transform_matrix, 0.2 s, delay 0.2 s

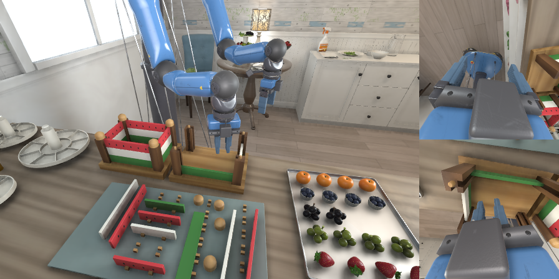R 503 -334 127, -2 3 -100, -77 -64 0, 24. L 531 -15 164, 0 0 -100, 0 -100 0, 94. Base. Camera 768 -806 539, -46 68 -57, 83 55 -1
right matrix: 0.636 -0.772 -0.023 0.503 -0.771 -0.636 0.035 -0.334 -0.042 -0.004 -0.999 0.127; gripper: 0.024
left matrix: 1.000 0.000 0.000 0.531 0.000 -1.000 0.000 -0.015 0.000 0.000 -1.000 0.164; gripper: 0.094
base: 0.000 0.000 0.000

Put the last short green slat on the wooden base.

right matrix: 0.831 -0.552 -0.063 0.469 -0.550 -0.834 0.047 -0.377 -0.079 -0.005 -0.997 0.127
left matrix: 1.000 0.000 0.000 0.532 0.000 -1.000 0.000 -0.015 0.000 0.000 -1.000 0.164
